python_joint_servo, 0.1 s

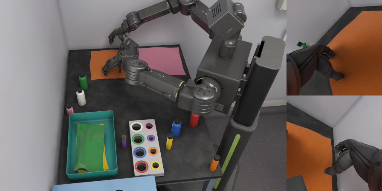R joints 103 35 -115 81 -107 48 -126, 662 -182 88, 0 0 -100, 100 5 0, 61, tips 12 2 105, 18 76 105, 4 76 105, -11 76 103, -23 78 91. L joints 87 -4 -108 60 59 -80 104, 615 -38 12, 0 1 -100, -85 -52 -1, 62, tips 12 -2 104, 17 -76 105, 3 -76 105, -11 -77 102, -23 -78 91. Torso joints 610. Base. Camera -17 991 1107, 27 -63 -73, -91 -42 3
right.servo_j([1.792, 0.613, -2.009, 1.409, -1.867, 0.835, -2.201])
right.gripper.move(0.061)
right.move_thumb(0.012, 0.002, 0.105)
right.move_index(0.018, 0.076, 0.105)
right.move_middle(0.004, 0.076, 0.105)
right.move_ring(-0.011, 0.076, 0.103)
right.move_little(-0.023, 0.078, 0.091)
left.servo_j([1.527, -0.070, -1.877, 1.055, 1.023, -1.403, 1.820])
left.gripper.move(0.062)
left.move_thumb(0.012, -0.002, 0.104)
left.move_index(0.017, -0.076, 0.105)
left.move_middle(0.003, -0.076, 0.105)
left.move_ring(-0.011, -0.077, 0.102)
left.move_little(-0.023, -0.078, 0.091)
torso.move(0.610)
base.move(0.000, 0.000, 0.000)

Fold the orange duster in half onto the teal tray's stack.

right.servo_j([1.791, 0.612, -2.008, 1.406, -1.865, 0.835, -2.203])
right.move_thumb(0.012, 0.002, 0.104)
right.move_ring(-0.011, 0.076, 0.102)
left.servo_j([1.522, -0.071, -1.878, 1.050, 1.024, -1.398, 1.817])
left.gripper.move(0.059)
left.move_thumb(0.013, -0.005, 0.104)
left.move_index(0.017, -0.074, 0.105)
left.move_middle(0.003, -0.074, 0.105)
left.move_ring(-0.011, -0.074, 0.102)
left.move_little(-0.023, -0.074, 0.091)
